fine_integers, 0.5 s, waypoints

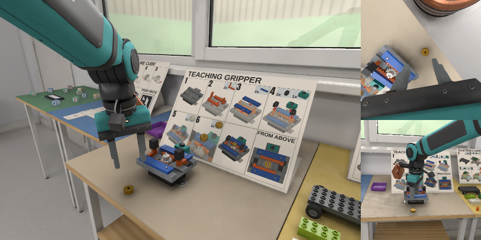R 476 28 93, 6 -3 -100, -57 82 -6, 50. Camera 78 -177 351, 92 19 -35, 20 -98 -1
47573,2844,9275,-9230,29520,-691,5015

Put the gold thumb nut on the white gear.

46909,3631,3022,-12060,29004,40,5015
